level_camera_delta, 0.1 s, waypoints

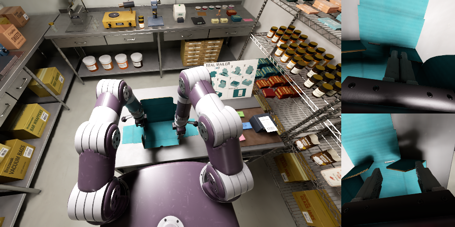R 54 805 396, -3 100 5, 12 5 -99, 69. L -191 816 456, -1 100 7, -13 -7 99, 6. Base. Head -8 56. Camera 895, 0 83 56, 100 0 0

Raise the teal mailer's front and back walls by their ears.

R496500525500501501499 L500510497498500500501 B500500500 E503498
